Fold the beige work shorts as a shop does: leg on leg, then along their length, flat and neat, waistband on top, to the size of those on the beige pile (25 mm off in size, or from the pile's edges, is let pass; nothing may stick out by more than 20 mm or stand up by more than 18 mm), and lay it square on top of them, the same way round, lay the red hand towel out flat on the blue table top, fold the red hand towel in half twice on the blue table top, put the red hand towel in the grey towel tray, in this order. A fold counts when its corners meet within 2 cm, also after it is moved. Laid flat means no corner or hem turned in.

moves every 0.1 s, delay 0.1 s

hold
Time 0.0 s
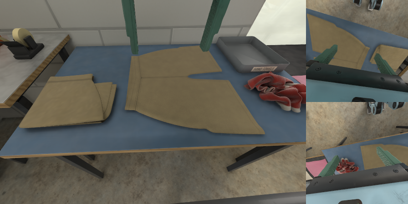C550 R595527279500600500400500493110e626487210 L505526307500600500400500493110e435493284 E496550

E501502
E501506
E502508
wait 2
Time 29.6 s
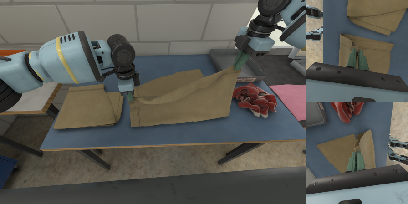C551 R580574357500600500510500401002e616537291 L474602340500600500491500600008e409544299 E496552

hold
hold
hold
hold
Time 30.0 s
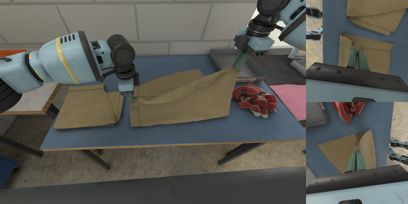C551 R580574357500600500510500401002e616537292 L474602340500600500491500600008e409544299 E496552

hold
R500500499
R499500498 L499500499 B502499500
R499500497 L499500497 B503499500
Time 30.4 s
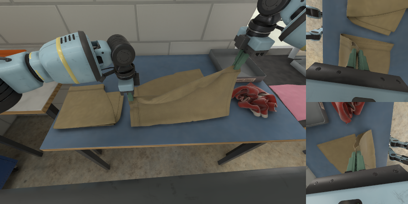C551 R580574357500600500510500401002e616537292 L474602340500600500491500600008e409544300 E496552

R499500497 L499500496 B504499500
R499500496 L499500495 B505498500
R498499494 L498499494 B506498500
R498500493 L498500494 B506498500
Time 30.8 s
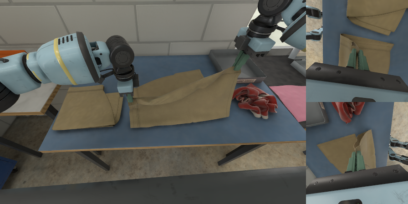C551 R580574355500600500510500401002e617537290 L473602338500600500491500600008e407544299 E496552

R498500492 L498500492 B507497500
R497500491 L497500491e494496498 B509496500
R497500491 L497500491 B510496500
R497501490 L497500490 B510496500
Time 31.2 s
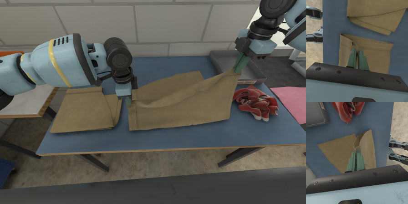C551 R578574351500600500510500401002e619538289 L472602334500600500491500600008e404543298 E496552

R497500489 L496500489 B511496500
R496499487 L496500487 B512496500
R496500487 L496500487 B512496500
R496500487e505497495 L496500487 B513495500
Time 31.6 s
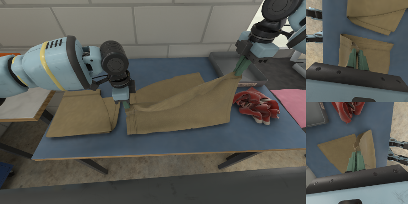C551 R577574346500600500510500401002e621538286 L471602329500600500491500600008e402543296 E496552

R496499486 L496500486 B514495500
R496499486 L496500486 B514495500
R495500486 L495500485 B515495500
R495500485 L495500485 B515494500
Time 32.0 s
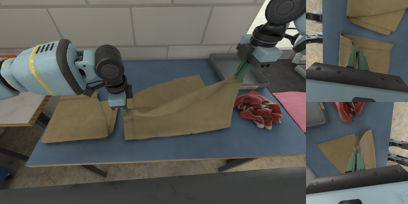C551 R575574339500600500510500401002e624538284 L469602322500600500491500600008e397543294 E496552

R495500484 L495500484 B516494500
R496500484 L495500484 B516494500
R496500484 L495500484 B516494500
R495499484 L495500484e494497496 B516494500
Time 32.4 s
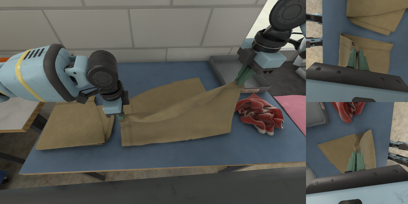C551 R573574333500600500510500401002e626538281 L467602316500600500491500600008e393544292 E496552

R495499483 L495500483 B517494500
R495500483 L495500483 B517494500
R495501484 L495501484 B516494500
R495500484 L495500484 B516494500
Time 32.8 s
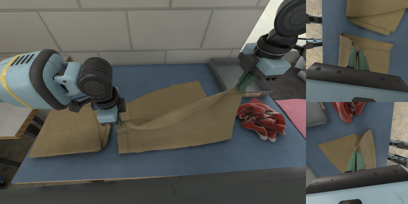C551 R571574325501600500510500401002e628538278 L465602309500600500491500600008e390543290 E496552

R495499483 L495499483 B516494499
R495499484500500501500 L495500484 B516494499
R495500485 L495501485499500501500 B515494500
R495500485 L495500484 B515494501
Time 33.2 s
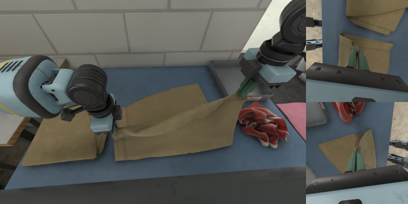C551 R569574319500600500510500401002e629538276 L463602303500600500491500600008e387543288 E496552

R496499485 L495500485 B515495500
R496499486e502495496 L496500486 B514495500
R495500487 L496500487 B513495500
R496500487 L496500486 B513495500
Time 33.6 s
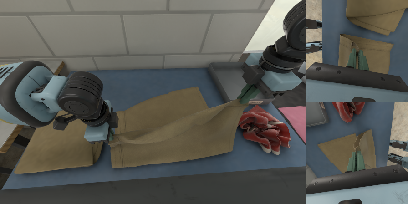C551 R567574312500600500510500401002e631537274 L461602296499600500491500600008e385544286 E496552

R497500487 L496500487 B512495500
R497500489 L497500489 B511496500
R497499489 L497500490e496497497 B511496500
R497499489 L497500490 B510497500
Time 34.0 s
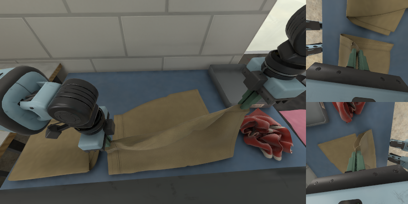C551 R566574308500600500510500401002e631537273 L459602291499600500491500600008e383544285 E496552

R497500491 L497500491 B509497500
R497500492 L497500491 B508497500
R498499493 L498499493 B507497500
R498500494 L499500494 B506498500
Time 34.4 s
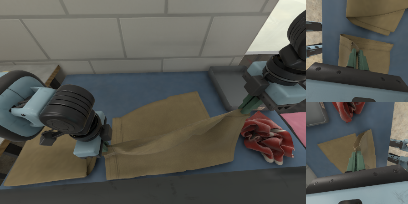C551 R564574304500600500510500401002e632537273 L458602287500600500491500600008e382544284 E496552

R498500495 L499500495 B505498500
R498500496 L498500496 B504498500
R499499497 L498500497 B503499500
R500499498 L499500498
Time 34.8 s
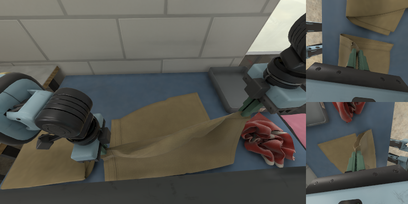C551 R564574302500600500510500401002e632537272 L458602286500600500491500600008e381544283 E496552

B501500500
R500500499 L500500499
hold
hold
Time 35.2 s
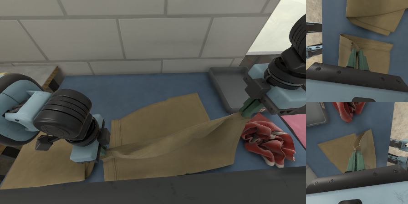C551 R564574302500600500510500401002e632537272 L458602285500600500491500600008e381544283 E496552

hold
hold
hold
hold
